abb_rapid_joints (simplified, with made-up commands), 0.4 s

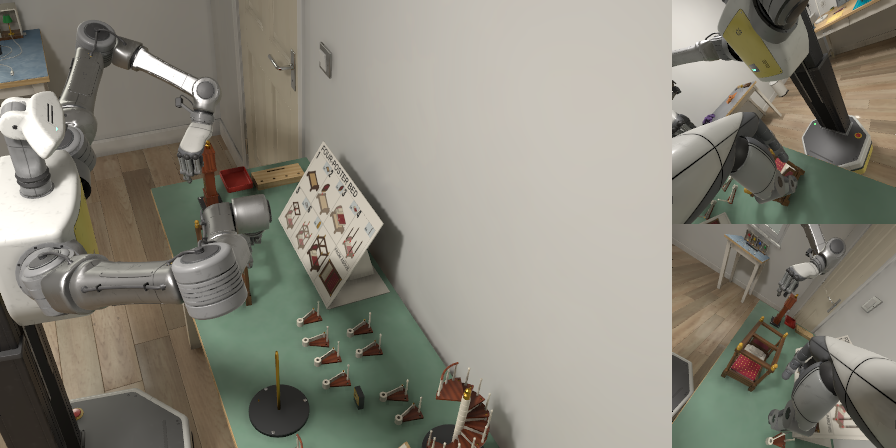R joints 107 63 -98 135 99 -31 4, 477 -37 277, 1 0 -100, 8 100 0, 31, tips 13 18 134, 17 84 135, 7 47 80, -11 43 71. L joints 100 100 -115 115 -41 73 74, 382 340 263, 0 -1 -100, 50 87 -1, 11, tips 15 -31 134, 17 -70 135, 7 -47 80, -11 -43 71. Torso joints 692. Base. Camera 346 -1270 1376, 21 75 -63, 97 -25 3
T_ROB_R: MoveAbsJ [107.2,63.5,-98.2,135.0,98.9,-30.8,3.8], v10, fine, tool0;
T_ROB_R: g_MoveTo 30.9;
T_ROB_R: Set_thumb [13.3,18.4,133.7];
T_ROB_R: Set_index [16.6,83.6,135.2];
T_ROB_R: Set_middle [7.1,47.3,79.7];
T_ROB_R: Set_ring [-11.2,43.4,70.7];
T_ROB_L: MoveAbsJ [99.7,99.9,-115.0,114.8,-40.6,73.2,73.6], v10, fine, tool0;
T_ROB_L: g_MoveTo 11.4;
T_ROB_L: Set_thumb [15.3,-31.0,134.1];
T_ROB_L: Set_index [16.5,-70.5,135.4];
T_ROB_L: Set_middle [7.2,-46.8,79.8];
T_ROB_L: Set_ring [-10.6,-43.3,71.0];
Set_torso [691.7];
Set_base [0.0,0.0,0.0];

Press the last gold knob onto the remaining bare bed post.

Stop;
